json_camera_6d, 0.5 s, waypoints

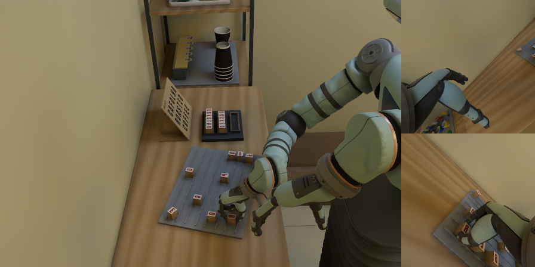R 84 228 1109, 6 79 61, -96 -12 26, 12, tips 13 21 104, 13 56 105, 6 37 62. L 139 143 634, 6 78 62, 100 -3 -6, 81, tips 13 10 103, 18 -89 104, 3 -89 105. Base. Camera 903, -6 -78 -62
{"right": {"position": [0.084, 0.228, 1.109], "rotation": [-0.281, 0.603, -0.747, -0.958, -0.125, 0.259], "gripper": 0.012, "thumb": [0.013, 0.021, 0.104], "index": [0.013, 0.056, 0.105], "middle": [0.006, 0.037, 0.062]}, "left": {"position": [0.139, 0.143, 0.634], "rotation": [0.027, -0.622, 0.783, 0.998, -0.029, -0.057], "gripper": 0.081, "thumb": [0.013, 0.010, 0.103], "index": [0.018, -0.089, 0.104], "middle": [0.003, -0.089, 0.105]}, "base": [0.000, 0.000, 0.000]}

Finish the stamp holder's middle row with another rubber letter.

{"right": {"position": [0.083, 0.219, 1.102], "rotation": [-0.280, 0.603, -0.747, -0.958, -0.124, 0.259], "gripper": 0.000, "thumb": [0.015, 0.042, 0.097], "index": [0.016, 0.033, 0.097], "middle": [0.006, 0.037, 0.060]}, "left": {"position": [0.139, 0.143, 0.634], "rotation": [0.027, -0.622, 0.783, 0.998, -0.029, -0.057], "gripper": 0.081, "thumb": [0.013, 0.010, 0.103], "index": [0.018, -0.089, 0.104], "middle": [0.003, -0.089, 0.105]}, "base": [0.000, 0.000, 0.000]}
